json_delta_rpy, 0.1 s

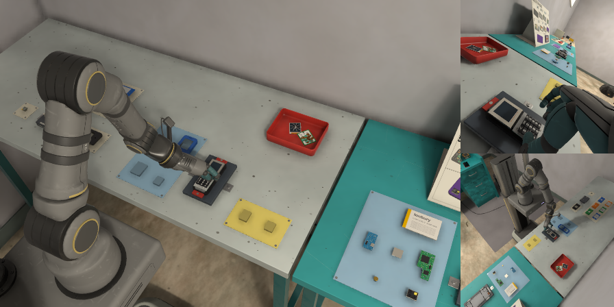R 415 -49 55, 34 2 -94, 2 -100 -2, 32, tips 13 9 91, 13 70 92, 5 37 62. Base. Camera -122 -498 962, 53 36 -77, 49 -87 -7

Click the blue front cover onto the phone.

{"arm": {"position": {"x": 8.1, "y": 15.0, "z": 5.1}, "grip": 0.45, "thumb": {"thumb_x": 0.0, "thumb_y": 0.0, "thumb_z": -1.0}}}
